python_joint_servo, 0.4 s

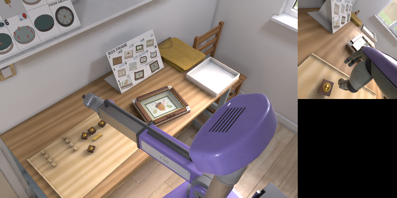R joints -12 82 244 -37 -87 98, 783 43 102, 0 -1 -100, 13 -99 1, 47, tips 15 17 122, 24 79 123, 6 79 123, -9 32 78, -18 32 70. Torso joints 697. Base. Camera -173 553 1390, 52 -44 -73, -60 -80 6
arm.servo_j([-0.213, 1.440, 0.244, -0.649, -1.513, 1.714])
arm.gripper.move(0.047)
arm.move_thumb(0.015, 0.017, 0.122)
arm.move_index(0.024, 0.079, 0.123)
arm.move_middle(0.006, 0.079, 0.123)
arm.move_ring(-0.009, 0.032, 0.078)
arm.move_little(-0.018, 0.032, 0.070)
torso.move(0.697)
base.move(0.000, 0.000, 0.000)

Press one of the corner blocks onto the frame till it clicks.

arm.servo_j([-0.270, 1.403, 0.259, -0.643, -1.483, 1.734])
arm.move_thumb(0.015, 0.016, 0.122)
arm.move_ring(-0.008, 0.031, 0.077)
